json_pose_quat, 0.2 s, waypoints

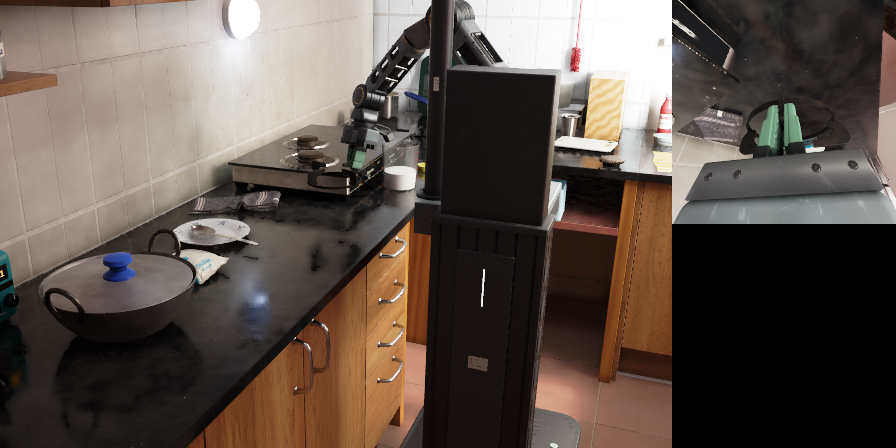R 141 463 140, -27 12 -96, -41 -91 0, 6. Base. Camera -1715 -300 672, 86 38 -34, 40 -92 0
{"arm": {"position": [0.141, 0.463, 0.140], "rotation": [0.029, -0.967, 0.207, 0.146], "gripper": 0.006}, "base": [0.000, 0.000, 0.000]}

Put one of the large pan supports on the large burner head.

{"arm": {"position": [0.225, 0.524, 0.185], "rotation": [0.076, -0.838, 0.525, 0.130], "gripper": 0.000}}
